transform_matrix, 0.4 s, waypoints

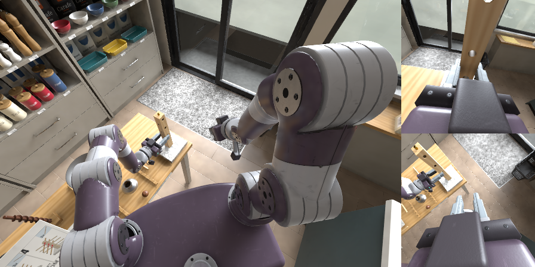R 348 -187 402, 59 11 -80, 18 -98 0, 26. L 536 24 157, 64 -75 -18, -76 -65 0, 36. Base. Camera 9 -20 971, 50 -16 -85, -29 -96 0
right matrix: 0.785 0.181 0.593 0.348 0.145 -0.983 0.109 -0.187 0.603 0.000 -0.798 0.402; gripper: 0.026
left matrix: 0.117 -0.760 0.640 0.536 -0.141 -0.650 -0.747 0.024 0.983 -0.002 -0.183 0.157; gripper: 0.036
base: 0.000 0.000 0.000

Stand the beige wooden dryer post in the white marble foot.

right matrix: 0.784 0.181 0.593 0.347 0.145 -0.983 0.109 -0.187 0.603 0.000 -0.798 0.402
left matrix: 0.121 -0.759 0.639 0.535 -0.142 -0.651 -0.746 0.025 0.983 -0.001 -0.186 0.156; gripper: 0.050
